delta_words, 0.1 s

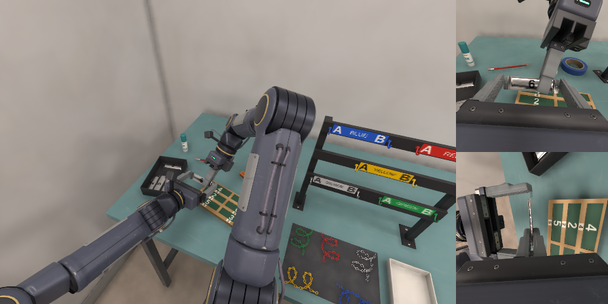R -73 596 509, -49 78 -38, 41 59 69, 4. L -94 590 515, 49 29 82, 86 0 -51, 99. Camera 720, 0 67 75, 100 0 0

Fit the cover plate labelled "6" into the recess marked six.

R near 1 open 18 L left 1 tipaway 0 close 3
